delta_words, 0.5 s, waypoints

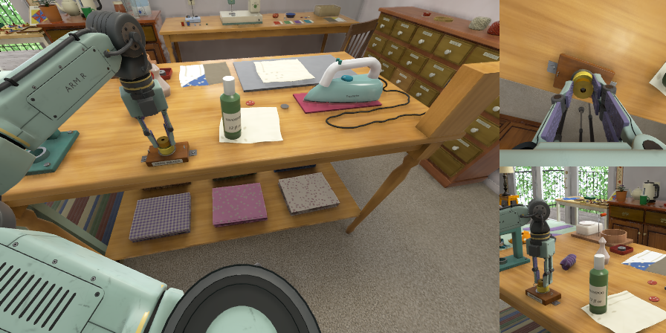R -244 347 420, 0 100 0, 88 0 48, 31. Base. Camera 415, 0 74 67, 100 0 0

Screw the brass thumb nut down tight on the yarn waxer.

R near 1 cw 23 close 30 B500500500
